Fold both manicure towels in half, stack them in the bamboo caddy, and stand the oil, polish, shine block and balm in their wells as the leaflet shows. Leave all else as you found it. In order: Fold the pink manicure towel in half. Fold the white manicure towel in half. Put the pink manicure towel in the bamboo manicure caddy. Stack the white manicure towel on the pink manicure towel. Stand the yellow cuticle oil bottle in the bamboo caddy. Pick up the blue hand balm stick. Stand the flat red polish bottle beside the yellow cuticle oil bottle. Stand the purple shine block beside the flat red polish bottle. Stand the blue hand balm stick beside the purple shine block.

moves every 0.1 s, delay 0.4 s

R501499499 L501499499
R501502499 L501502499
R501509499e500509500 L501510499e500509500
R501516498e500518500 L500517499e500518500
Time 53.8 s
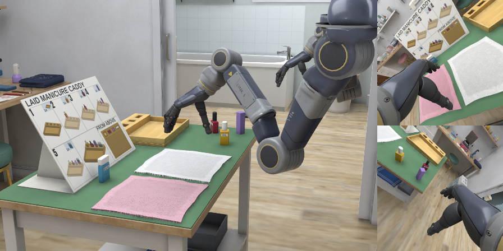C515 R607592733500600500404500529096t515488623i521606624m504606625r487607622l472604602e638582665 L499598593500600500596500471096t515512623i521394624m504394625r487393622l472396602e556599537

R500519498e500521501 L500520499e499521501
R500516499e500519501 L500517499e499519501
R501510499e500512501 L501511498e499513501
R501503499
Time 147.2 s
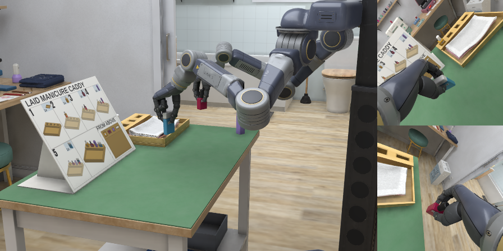C515 R514609755498600503445497584019t515528624i524563625m506563625r490542556l478542551e599594746 L483604650500600500583500444011t515467624i524441625m507441625r490457556l478458551e544577571

R495492517500518500500
R494492517501518500500
R495493517500518500500
R496493515500516500500
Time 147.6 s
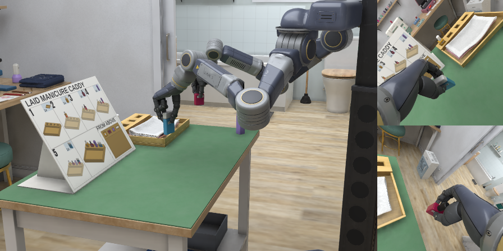C515 R512606763499600503471497596019t515528624i524563625m506563625r490542556l478542551e592588745 L483604650500600500583500444011t515467624i524441625m507441625r490457556l478458551e544577571

R497494513500514500500
R498495509500510500500
R499497505500506500500
R501498503
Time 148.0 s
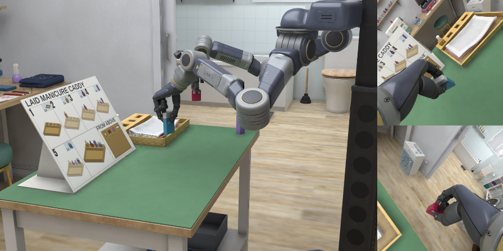C515 R509603770500600503497497600019t515528624i524563625m506563625r490542556l478542551e584579743 L482605650500600500583500444011t515467624i524441625m507441625r490457556l478458551e544577571

hold
hold
hold
B500498502
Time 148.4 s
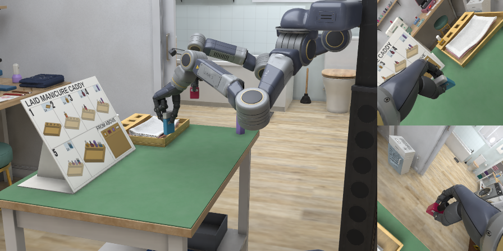C515 R508602772501600503507497600019t515528624i524563625m506563625r490542556l478542551e581575742 L483605650500600500583500444011t515467624i524441625m507441625r490457556l478458551e544577571

B501493507
B502485514
B502476522
B503468529
B505462536
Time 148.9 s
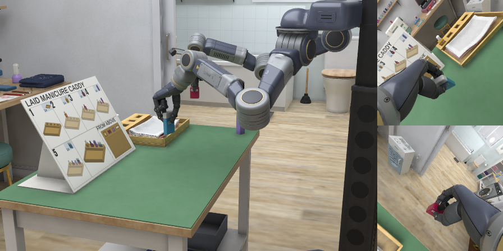C515 R507602772500600503507497600019t515528624i524563625m506563625r490542556l478542551e581575743 L483605649500600500583500444011t515467624i524441625m507441625r490457556l478458551e545577572

B506456543
B507450549
B507444553
B508440557
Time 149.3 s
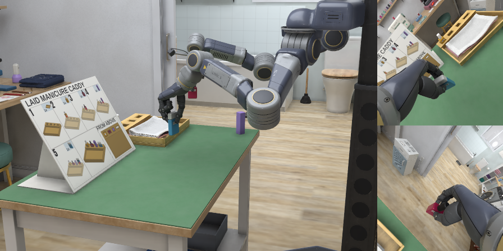C515 R505602774500600503499497600019t515528624i524563625m506563625r490542556l478542551e580575751 L489604649500600500587500451011t515467624i524441625m507441625r490457556l478458551e558577577

B509436561
B510434564
B511432565
B511431566
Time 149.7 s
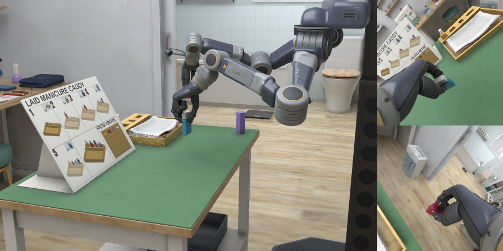C515 R498602774500600503484497599019t515528624i524563625m506563625r490542556l478542551e576575763 L501605648500600500594500465011t515467624i524441625m507441625r490457556l478458551e582577588

B510431566
B510432565
B510434563
B509436561
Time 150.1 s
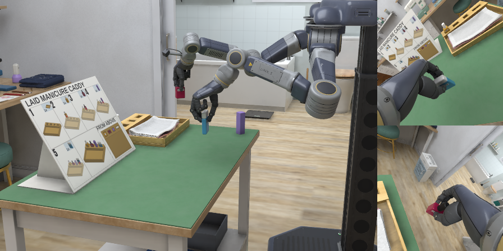C515 R489602773499600503465497594019t515528624i524563625m506563625r490542556l478542551e567575778 L518604651500600500599500484011t515467624i524441625m507441625r490457556l478458551e609577608

B508440558
B508445553
B507450548
B506456542
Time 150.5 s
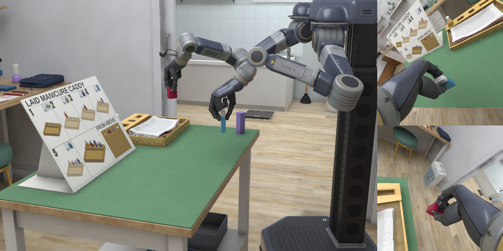C515 R481602771499600503447497585019t515528624i524563625m506563625r490542556l478542551e557575791 L533604657500600500600500503011t515467624i524441625m507441625r490457556l478458551e631577632

B504462536
B503470529
B502477522
B502485514
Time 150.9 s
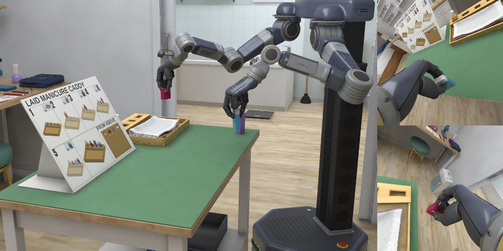C515 R474602768498600502434497575019t515528624i524563625m506563625r490542556l478542551e547575799 L544604664500600500598500519011t515467624i524441625m507441625r490457556l478458551e644577654

B501493507
B503495506
B509489513
B517480526
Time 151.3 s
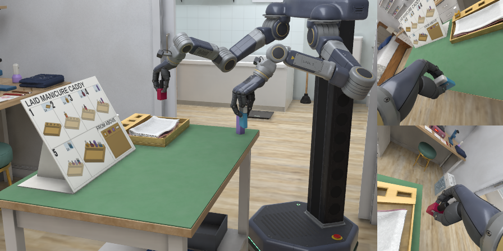C515 R472602767498600502428497570019t515528624i524563625m506563625r490542556l478542551e542575803 L549604668500600499596500527011t515467624i524441625m507441625r490457556l478458551e649577664

B525471537
B532463546
B538457554
B541454559
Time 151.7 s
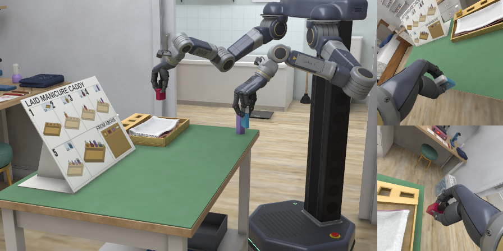C515 R470601763498600502426497567019t515528624i524563625m506563625r490542556l478542551e536575802 L550605667500600500595500530011t515467624i524441625m507441625r490457556l478458551e649577668

B542454561
B542455560
B540457556
B535461550
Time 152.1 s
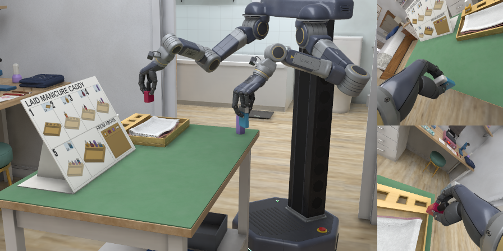C515 R454602751498600502417497556019t515528624i524563625m506563625r490542556l478542551e514575798 L549604668500600499590500544011t515467624i524441625m507441625r490457556l478458551e646577684

B529467543
B522475533
B514484521
B505493509
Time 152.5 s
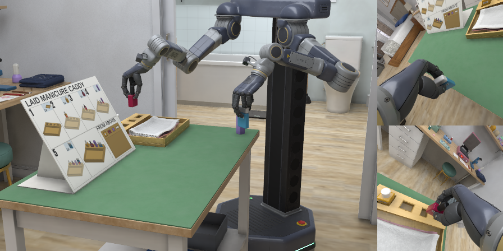C515 R440602731498600501408497540019t515528624i524563625m506563625r490542556l478542551e491575789 L548605666500600500580500559011t515467624i524441625m507441625r490457556l478458551e642577699

hold
hold
R501499501
hold
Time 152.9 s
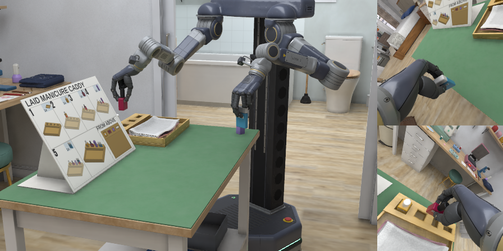C515 R434602721498600501405497532019t515528624i524563625m506563625r490542556l478542551e483575784 L547604666500600500575500566011t515467624i524441625m507441625r490457556l478458551e639577706

hold
hold
hold
hold
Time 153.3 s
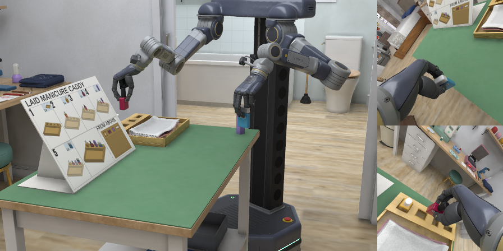C515 R436601721497600501405497532019t515528624i524563625m506563625r490542556l478542551e483575784 L549604666500600500575500566011t515467624i524441625m507441625r490457556l478458551e639577706

hold
R500504501
R500509500
R502515498
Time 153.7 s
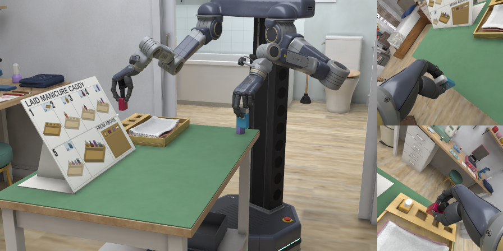C515 R435602721497600501405497532019t515528624i524563625m506563625r490542556l478542551e483575785 L548604666500600500575500566011t515467624i524441625m507441625r490457556l478458551e639577706

R502520497
R502523497500499500500
R502522497
R501518499
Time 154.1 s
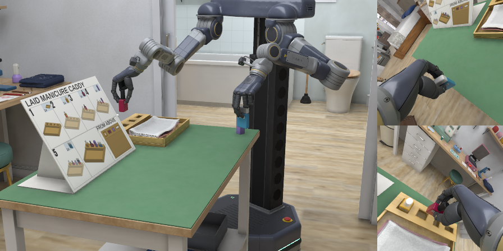C515 R435604721497600501405497532019t515528624i524563625m506563625r490542556l478542551e484576784 L548604666500600500575500566011t515467624i524441625m507441625r490457556l478458551e639577706

R501514501500500500500
R501511501
R500511501
R500512501
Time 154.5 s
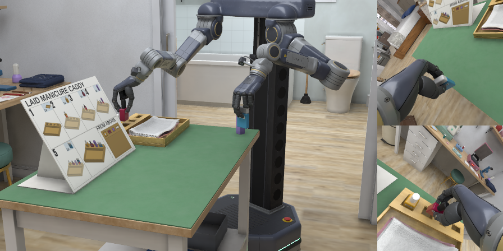C515 R436614719497600501405497531019t515528624i524563625m506563625r490542556l478542551e486579784 L548605666500600500575500566011t515467624i524441625m507441625r490457556l478458551e639577706

R501512501
R501509502
R500506502t500513497r500501500
hold
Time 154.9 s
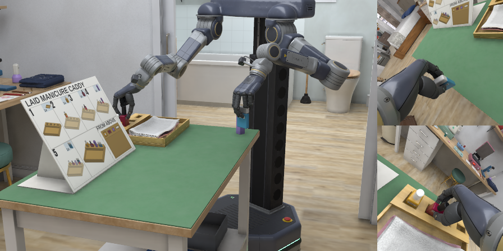C515 R436620719497600502405497531019t515528624i524563625m506563625r490542556l478542551e487580785 L548604666500600500575500566011t515467624i524441625m507441625r490457556l478458551e639577706

hold
hold
Rt500507499i499497500m500497499
Rt501500500i500500501m500499500
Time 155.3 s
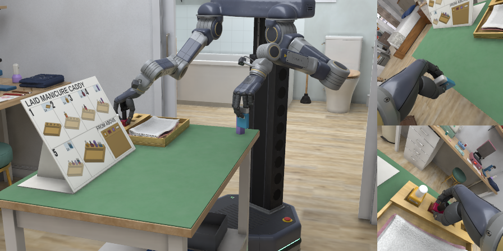C515 R436624718497600502405497531019t515528624i524562625m506563625r490543556l478542551e488581785 L548604666500600500575500566011t515467624i524441625m507441625r490457556l478458551e639577706

Rt500499500i500501500m500502500
R500501502t500497500i500503500m500503500
Rt500497500i500504500m500504500
Rt500493500i500509500m500509500r500499502l500499501
Rm500508500r500500504l501497503
Ri500506500r500499504l501498505
Rl500499503
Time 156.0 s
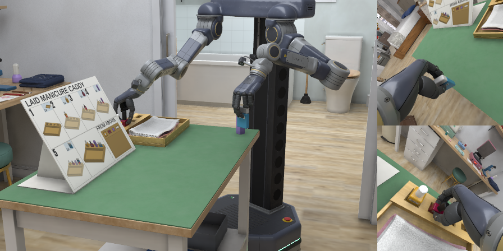C515 R436624718498600502405497531025t515525624i524565626m506565625r490543556l478542551e488581785 L548605666500600500575500566011t515467624i524441625m507441625r490457556l478458551e639577706

Rr500497504l500500502
R501496501r500498504l500500502
R501492501r500499504
R500483501l501500502
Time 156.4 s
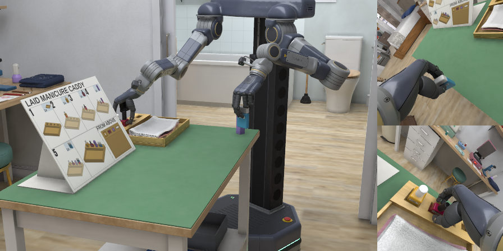C515 R436624719497600502405497531039t515519624i524574626m506574625r490542560l479539555e488581785 L548604666500600500575500566011t515467624i524441625m507441625r490457556l478458551e639577706

R500474502r500500502
R503469502500498500500l500500502
R508469502500496500500
R514476502500492500500t500497500i500503500m500503500l500500501
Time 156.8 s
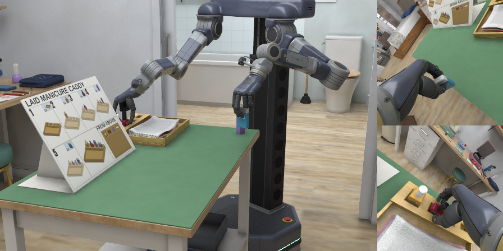C515 R436622718497600502405497531040t515519624i524574626m506574625r490540565l478539557e487580784 L548604666500600500575500566011t515467624i524441625m507441625r490457556l478458551e639577706

R520485502500488500500
R526493502500485500500t500498500
R530498501500483500500
R531500502500481500500e501516514
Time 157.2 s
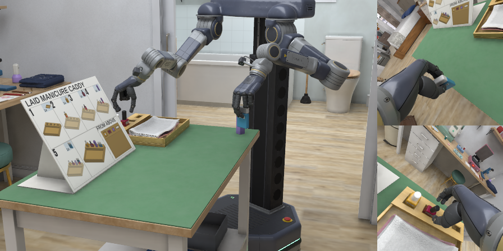C515 R439609718497600501404497527040t515519624i524574626m506574625r490540566l478539559e486580785 L548604666500600500575500566011t515467624i524441625m507441625r490457556l478458551e639577706

R530501502500481500500
R530501501500482500500
R531500501500482500500
R531500501500481499500
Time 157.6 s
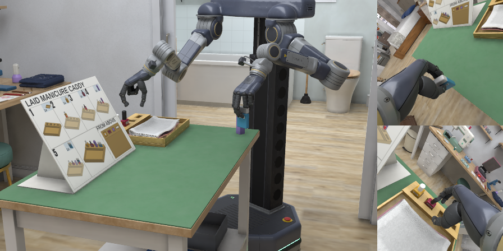C515 R450607718497600500400497503045t515517624i524577626m506577625r490540566l478539559e487587791 L548604666500600500575500566011t515467624i524441625m507441625r490457556l478458551e639577706

R531501502500481499500
R531500502500482500500
R531500501500482500500
R531500501500481500500
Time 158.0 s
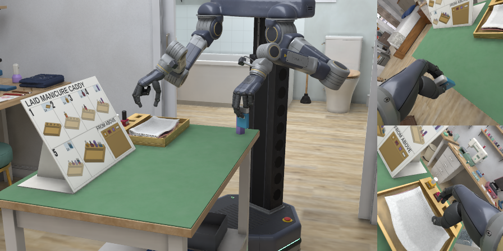C515 R464607718496600499403496475045t515517624i524577626m506577625r490540566l478539559e489593796 L548605666500600500575500566011t515467624i524441625m507441625r490457556l478458551e639577706

R530500501500481499500
R530500501500482499500
R531501502500482500500
R531500502500482500500e500504505
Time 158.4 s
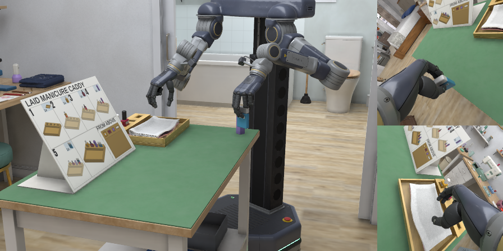C515 R477607718496600499414496449045t515517624i524577626m506577625r490540566l478539559e491598800 L548604666500600500575500566011t515467624i524441625m507441625r490457556l478458551e639577706

R531500502500482500500
R530500501500481500500
R531500501500481499500
R531500501500482499500
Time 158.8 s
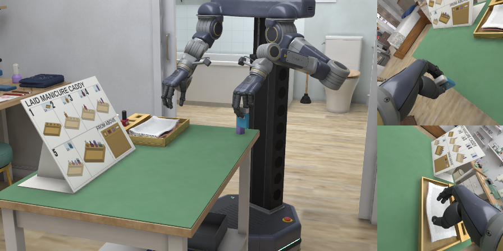C515 R491608718497600498432497427045t515517624i524577626m506577625r490540566l478539559e492600802 L548605666500600500575500566011t515467624i524441625m507441625r490457556l478458551e639577706

R531500501499482500500
R530501502500481500500
R530500502500481499500
R531500501500482499500
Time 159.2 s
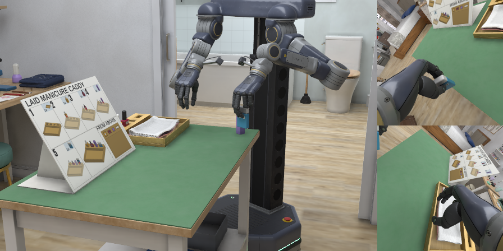C515 R505608718498600498456497410045t515517624i524577626m506577625r490540566l478539559e494601803 L548604666500600500575500566011t515467624i524441625m507441625r490457556l478458551e639577706

R531500501500482500500
R530500501500481500500
R531500501499481499500
R531500502499482499500
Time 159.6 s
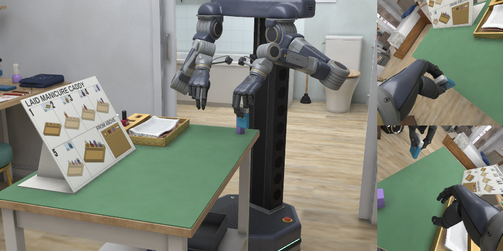C515 R518608718499600497483497402045t515517624i524577626m506577625r490540566l478539559e495602803 L548604666500600500575500566011t515467624i524441625m507441625r490457556l478458551e639577706

R530500502500482500500e499494492
R530500501500482500500
R530500501500482500500
R529500501500483500500
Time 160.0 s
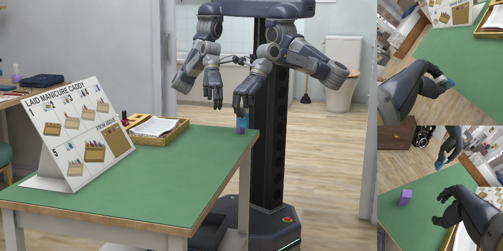C515 R532609717500600497511497401045t515517624i524577626m506577625r490540566l478539559e496601801 L548605666500600500575500566011t515467624i524441625m507441625r490457556l478458551e639577705

R526500502500484499500
R520500502500488499500
R513500501500492500500
R507500501
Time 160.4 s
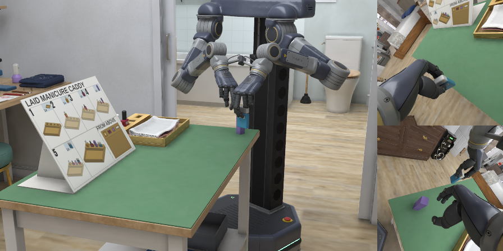C515 R545609717500600497538497407045t515517624i524577626m506577625r490540566l478539559e496598796 L548605666500600500575500566011t515467624i524441625m507441625r490457556l478458551e639577706

R502499501
hold
R500499502500499500500
hold
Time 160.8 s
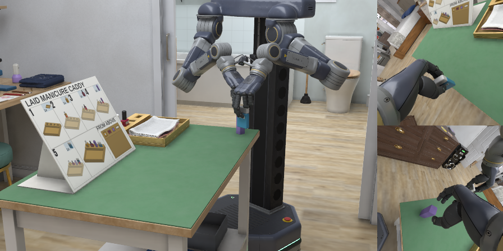C515 R553609717501600498552497415045t515517624i524577626m506577625r490540566l478539559e497597794 L548605666500600500575500566011t515467624i524441625m507441625r490457556l478458551e639577706

hold
R500504501
R500509501
R499516502
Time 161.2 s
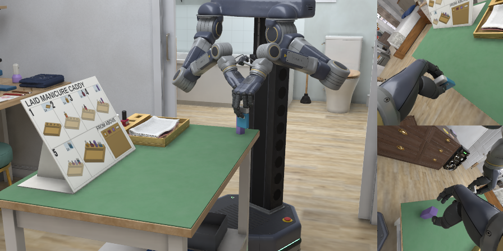C515 R553609717501600498553498415045t515517624i524577626m506577625r490540566l478539559e497597794 L548604666500600500575500566011t515467624i524441625m507441625r490457556l478458551e639577706

R499521502
R499521502
R499517502
R500511501
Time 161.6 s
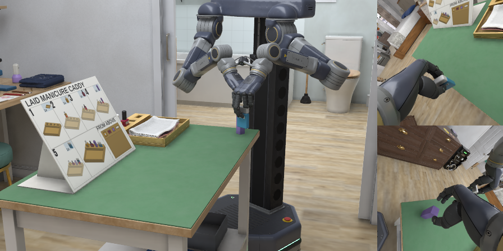C515 R553613717501600498553498415045t515517624i524577626m506577625r490540566l478539559e498599796 L548604666500600500575500566011t515467624i524441625m507441625r490457556l478458551e639577706

R500506501499500500500
hold
hold
hold
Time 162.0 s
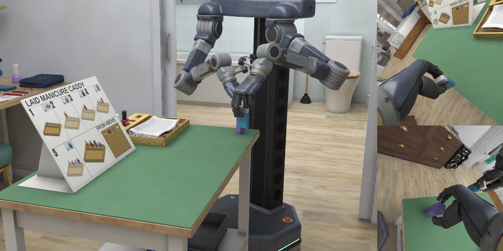C515 R553621717501600498553498415045t515517624i524577626m506577625r490540566l478539559e499602799 L548604666500600500575500566011t515467624i524441625m507441625r490457556l478458551e639577706

R500500501t500506500i500494500m500495500
hold
Rt500505500i500494500m500495500
Rt500505500i500494500m500495500
Rt500504500i500494500m500495500
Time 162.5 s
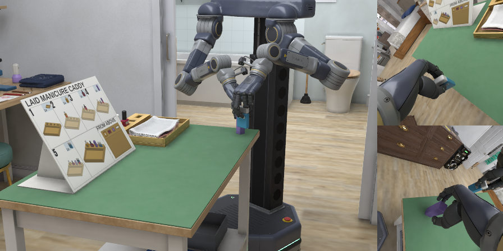C515 R553622717501600497553497415043t515518624i524576626m506576625r490540566l478539559e499602800 L548604666500600500575500566011t515467624i524441625m507441625r490457556l478458551e639577706

Rt500504500i500494500m500495500
Rt500505500i500494500m500495500
Rt500505500i500493500m500495500
Rt500500499i500499500m500495500
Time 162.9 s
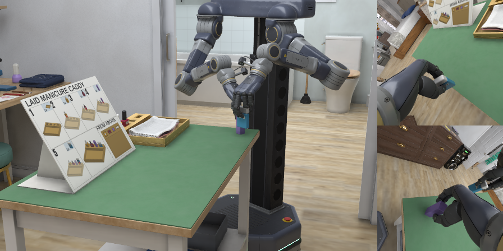C515 R553622717501600497553497415028t515525625i524567626m506569625r490540566l478539559e499602800 L548604666500600500575500566011t515467624i524441625m507441625r490457556l478458551e639577706

Rt501506498i499496498m500498499r500500499
Rt501513497i499494498m500497498r500500497l501501498
Rt502517496i499492498m500496498
Ri499492498m500495498r500500497l501500497
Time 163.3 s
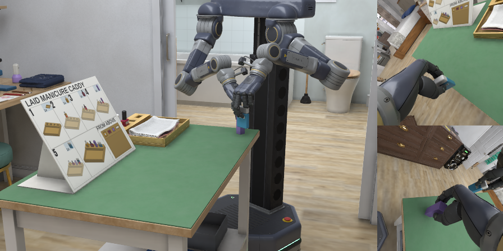C515 R553622717501600497553497415023t515526625i524563626m506564626r490540566l478539559e499602800 L548604666500600500575500566011t515467624i524441625m507441625r490457556l478458551e639577706

Ri498491497m500493497r500500497l500500498
Rt501514496r500500497l500500498
Rr500500497l500500498
hold
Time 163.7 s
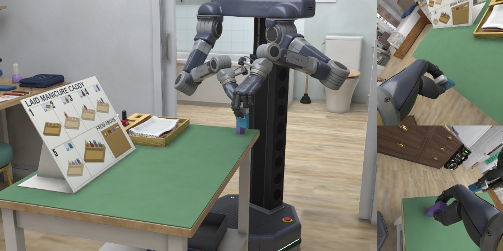C515 R553622717501600497553497415019t515529624i524563626m506564625r490540563l479540557e499602800 L548604666500600500575500566011t515467624i524441625m507441625r490457556l478458551e639577706

R500497502r500501497l500501498
R499492502
R493486502500502500500l500501498
R485480503500504500500r499501498l500501498
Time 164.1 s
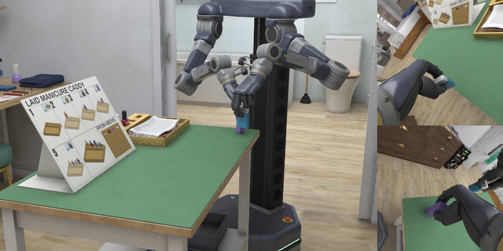C515 R553622717501600497553497415019t515529624i523562626m506563625r490540560l479540554e499602800 L548604666500600500575500566011t515467624i524441625m507441625r490457556l478458551e639577706

R476475505500505500500
R467471506500507500500e485493501
R461471507500509500500r500502499e483492503
R458472508500510500500e483492504
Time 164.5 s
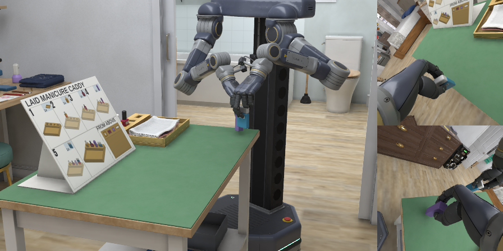C515 R550616718501600497551497414019t515529624i523562626m506563625r490541557l478541552e498601799 L548605666500600500575500566011t515467624i524441625m507441625r490457556l478458551e639577706

R456476508500510500500
R454481508500510500500
R452487508500511500500
R451493509500511500500
